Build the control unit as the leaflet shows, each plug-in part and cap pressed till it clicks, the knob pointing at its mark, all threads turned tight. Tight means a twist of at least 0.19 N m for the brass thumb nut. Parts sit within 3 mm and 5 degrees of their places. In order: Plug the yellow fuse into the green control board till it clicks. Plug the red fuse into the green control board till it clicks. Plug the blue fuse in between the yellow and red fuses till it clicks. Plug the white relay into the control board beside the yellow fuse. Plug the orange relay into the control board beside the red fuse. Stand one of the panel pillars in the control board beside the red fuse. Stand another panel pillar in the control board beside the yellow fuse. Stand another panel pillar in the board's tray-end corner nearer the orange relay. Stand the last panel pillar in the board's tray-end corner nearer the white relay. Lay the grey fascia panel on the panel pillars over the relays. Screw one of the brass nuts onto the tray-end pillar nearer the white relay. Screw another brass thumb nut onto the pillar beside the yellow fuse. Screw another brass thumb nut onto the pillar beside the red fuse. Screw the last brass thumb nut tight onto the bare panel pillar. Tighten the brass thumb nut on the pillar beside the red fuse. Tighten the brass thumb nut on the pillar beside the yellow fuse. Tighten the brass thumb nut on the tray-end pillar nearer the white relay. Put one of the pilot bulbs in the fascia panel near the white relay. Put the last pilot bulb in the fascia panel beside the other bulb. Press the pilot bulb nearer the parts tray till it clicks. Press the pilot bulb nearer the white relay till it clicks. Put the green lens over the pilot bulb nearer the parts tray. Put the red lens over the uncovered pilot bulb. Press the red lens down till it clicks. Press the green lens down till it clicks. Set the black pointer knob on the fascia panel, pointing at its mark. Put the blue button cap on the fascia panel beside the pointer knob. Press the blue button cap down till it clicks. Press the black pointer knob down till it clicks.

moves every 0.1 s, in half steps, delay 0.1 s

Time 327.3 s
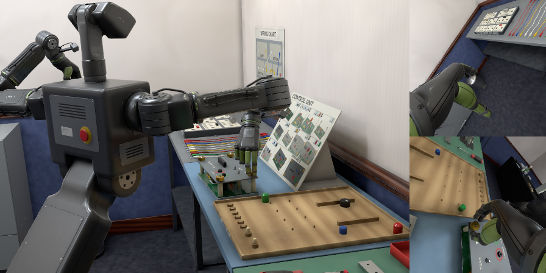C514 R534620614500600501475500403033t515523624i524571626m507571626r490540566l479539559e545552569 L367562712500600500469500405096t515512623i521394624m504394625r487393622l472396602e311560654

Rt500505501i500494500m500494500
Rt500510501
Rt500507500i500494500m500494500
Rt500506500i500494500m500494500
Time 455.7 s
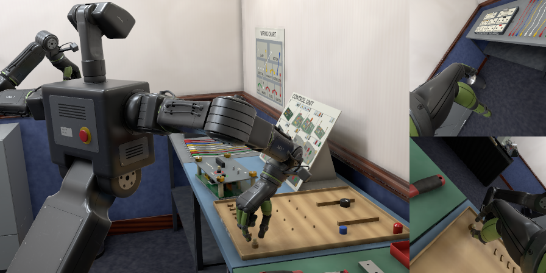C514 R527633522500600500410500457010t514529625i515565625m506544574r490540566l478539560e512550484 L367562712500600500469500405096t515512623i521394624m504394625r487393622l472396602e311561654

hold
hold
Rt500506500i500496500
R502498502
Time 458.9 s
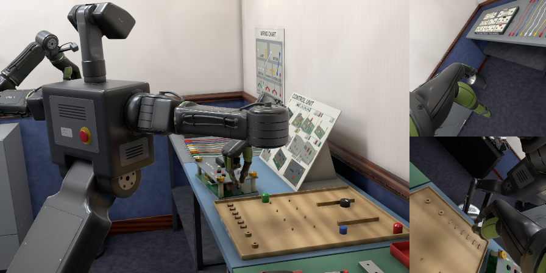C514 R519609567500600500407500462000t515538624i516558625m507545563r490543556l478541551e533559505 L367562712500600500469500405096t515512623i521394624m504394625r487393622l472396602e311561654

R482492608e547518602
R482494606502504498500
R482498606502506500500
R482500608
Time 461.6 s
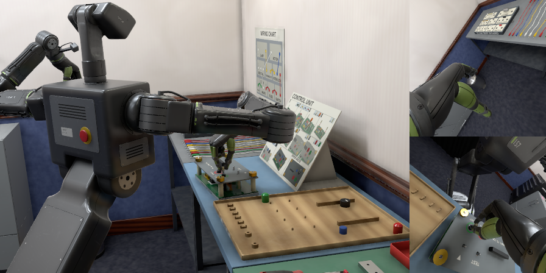C514 R510616617499600497405498469000t515538624i516558625m507545563r490543556l478541551e546571557 L367562712500600500469500405096t515512623i521394624m504394625r487393622l472396602e311561654

R502504498498500500500
R500508498
R500512498
R500508498
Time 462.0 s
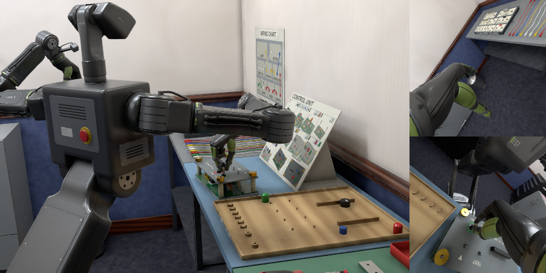C514 R510617617499600495405498469000t515538624i516558625m507545563r490543556l478541551e546571558 L367562712500600500469500405096t515512623i521394624m504394625r487393622l472396602e311561654

hold
hold
R500502498
R500504498t501506498i501494498
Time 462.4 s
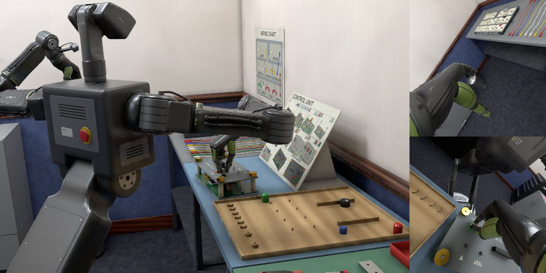C514 R510619617499600495405498469000t515538624i516558625m507545563r490543556l478541551e546572558 L367562712500600500469500405096t515512623i521394624m504394625r487393622l472396602e311561654

Rt500502499i500498499
Rt500499500i500501500
Rt500497500i500504500
Rt500495500i499505500
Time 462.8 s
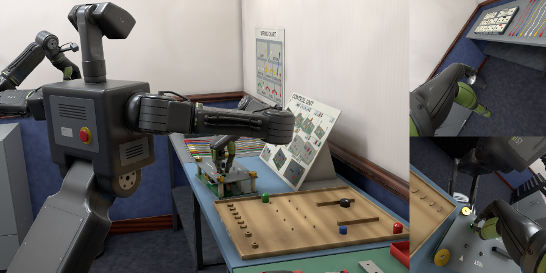C514 R510619617499600495405498469000t515537624i516558625m507545563r490543556l478541551e546572558 L367562712500600500469500405096t515512623i521394624m504394625r487393622l472396602e311561654

Rt500493500i499506500m500498503r500498504l500499504
Rt500495500i499503500m500499503r500499504l500499503
Rt501498500i500501500m500499508r500498507l501498506
R502496498m500500505l500500503
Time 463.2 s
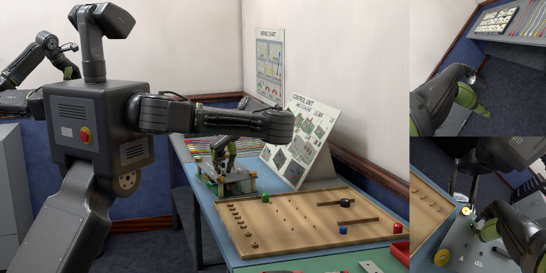C514 R510619617499600495405498469009t514530624i515564625m507544565r490541559l478541553e546572558 L367562712500600500469500405096t515512623i521394624m504394625r487393622l472396602e311561654

R502486498r500500504l500500503
R502474498500500502500m499500502r500500502l500500502
R502464500497500510500m499500502r500500502
R504462503491500517500
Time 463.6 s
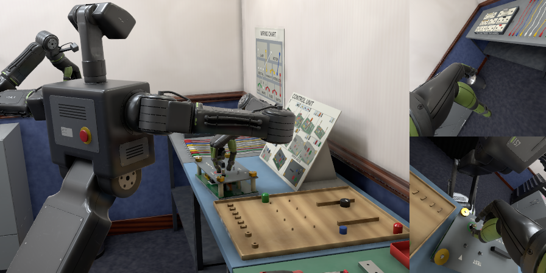C514 R510617617499600495405497469009t515530624i515564625m507543570r490541564l478540557e546571558 L367562712500600500469500405096t515512623i521394624m504394625r487393622l472396602e311561654

R506472503488500526500m500500502r500500502l501500501
R506486503487500530500m500500502
R506496503488500526500m500500502
R504500503489500521500m500500502l500499501e496506516
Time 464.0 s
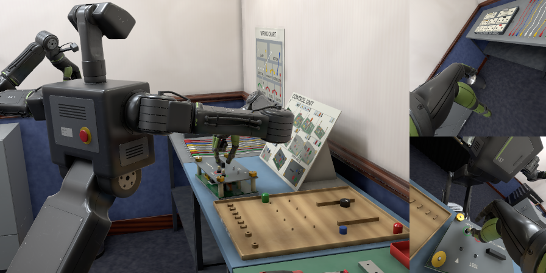C514 R510611618481597488407478470008t515530624i515564625m506543573r490541566l479540559e545572561 L367562712500600500469500405096t515512623i521394624m504394625r487393622l472396602e311561654

R502500500494502511500
R500498498497500504500
hold
R500500498500500500500
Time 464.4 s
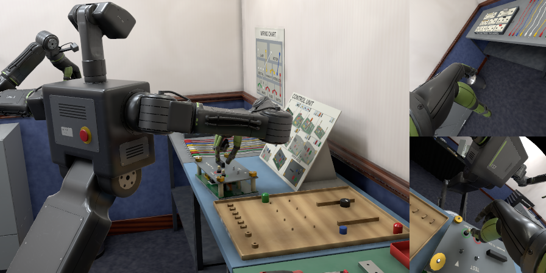C514 R510611618472594482410467472008t515530624i515564625m506543574r490541566l478539560e545573564 L367562712500600500469500405096t515512623i521394624m504394625r487393622l472396602e311561654

hold
Rt514506500i499511501m500502504r500499501
Rt538523491i500539498m498511532r500500517l501499504
Rt549541477i505562485m497554551r496527548l497508529
Rt536553462i508561476m495598529r493579546l488543544
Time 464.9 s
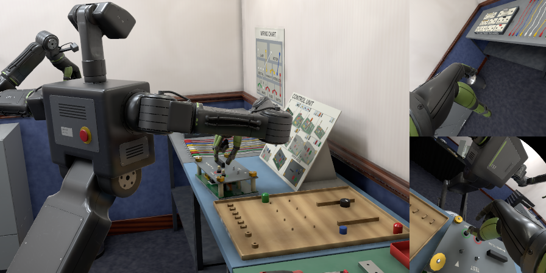C514 R510611618471594482410467472009t531536624i515577627m506544583r490539570l479538561e545573564 L367562712500600500469500405096t515512623i521394624m504394625r487393622l472396602e311561654

Rt504555456i509540476m500598496r492598516l477576525
Rt494535470i508519484r497574488l483572500
Rt490517486i504505496m503511492l494540487
Rt495501500i499493507m501491506r500509492l500514489
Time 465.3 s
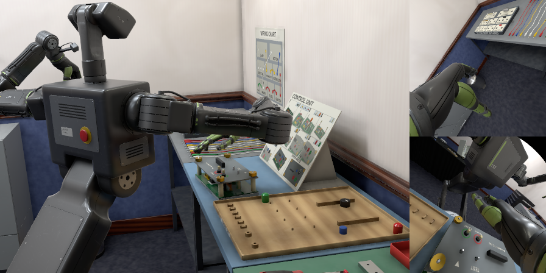C514 R510611618472594482410467472031t563598578i524639601m503649608r482632609l459606599e545573564 L367562712500600500469500405096t515512623i521394624m504394625r487393622l472396602e311561654

Rt496488509i492462525m499457519r501480512l501498501
Rt490473513i490430527m500414500r503433514l506462513
Rt479460509i495420514m502409465r506406482l515427496
Rt468455497i499446502m503441454r506427454l516430468
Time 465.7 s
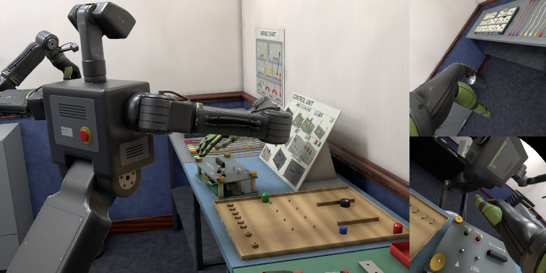C514 R510611618472594482410467472000t555591585i518606624m503603625r484614617l461608597e545573564 L367562712500600500469500405096t515512623i521394624m504394625r487393622l472396602e311561654

Rt475469494i501477497m502481467r504466453l506459460
Rt484482494i500494498l505490472
Rt492493498m500499494
Rt496498497m500500495r500500495l501501496
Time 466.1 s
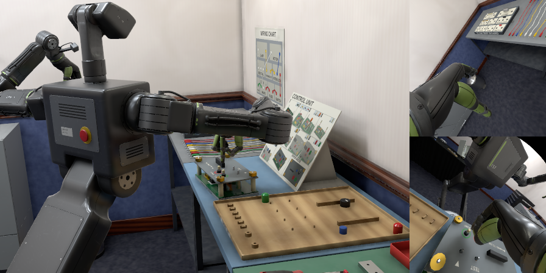C514 R510611618472594482410467472000t526546585i517551625m506544580r490540571l476538564e545573564 L367562712500600500469500405096t515512623i521394624m504394625r487393622l472396602e311561654

R501510496m500500496
R501522496500500498500t499500498
R500528498
R500530498t499501498
